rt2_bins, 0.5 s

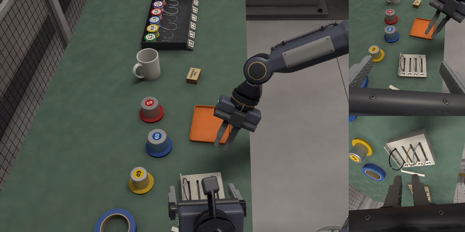R 511 180 161, 0 58 -81, -84 -44 -31, 15. L 408 361 287, 66 -48 -58, -64 -76 -10, 110. Camera 175 588 938, 50 -39 -78, -69 -72 -8

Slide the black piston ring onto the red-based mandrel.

0 154 189 98 103 111 187 219 128 128 128 128 128 128 0
